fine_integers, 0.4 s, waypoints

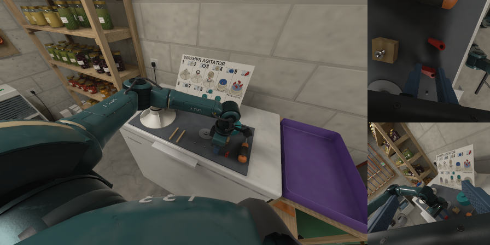R 401 -224 1223, 50 86 -7, 80 -49 -35, 110. L 457 60 881, 1 1 -100, -100 0 -1, 25. Camera 102 39 1354, 63 34 -70, 47 -88 0
40147,-22378,122305,-17088,-6031,-12937,11000,45726,6029,88071,-22118,22137,60,2548

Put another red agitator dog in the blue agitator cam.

40152,-22402,122293,-17089,-6031,-12936,11000,45808,6301,91322,-22121,22125,46,1665
